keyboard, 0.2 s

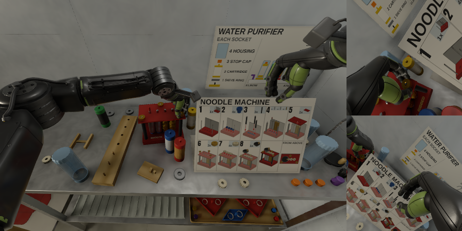R 264 224 313, 0 100 0, -15 0 99, 12, tips 15 33 124, 24 60 126, 7 61 125, -10 40 66, -22 39 59. L 32 414 453, 0 100 0, -52 0 -85, 18, tips 16 -29 124, 24 -62 126, 6 -62 125, -10 -41 58, -21 -40 52. Base. Head 1 43. Camera 1402, 0 69 73, 100 0 0

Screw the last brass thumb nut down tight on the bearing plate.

L> e18 x14
